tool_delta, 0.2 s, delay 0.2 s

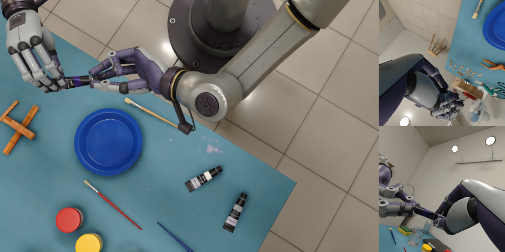R -256 689 207, 40 50 -77, 9 -86 -51, 3, tips 17 38 137, 23 58 138, 5 58 137, -12 56 133. L -182 701 215, -99 -1 -14, 12 -56 -82, 8, tips 17 -36 137, 23 -61 138, 6 -60 138, -11 -29 81. Camera 1683, 0 99 17, 100 0 0

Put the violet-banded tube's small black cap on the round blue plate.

R500500500500500500497t501513496i499491497m500499499r500498499 L491496500493513500492t500491498i500504498m500504498r500502492
